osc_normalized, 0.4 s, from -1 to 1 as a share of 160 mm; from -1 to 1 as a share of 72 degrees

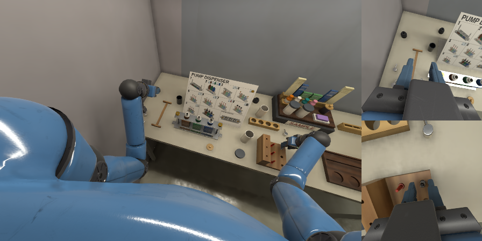R 582 -487 866, 26 0 -97, 0 -100 0, 28. L 543 313 1122, 71 2 -71, 4 -100 0, 38. Base. Head 18 58. Camera 95 21 1653, 50 16 -85, 31 -95 0

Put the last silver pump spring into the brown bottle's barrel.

[0.001, -0.002, -0.100, 0.002, -0.001, 0.002, 0.81, 0.000, 0.000, 0.000, 0.000, 0.000, 0.000, 0.20, 0.000, 0.000, 0.000, 0.000, 0.000]
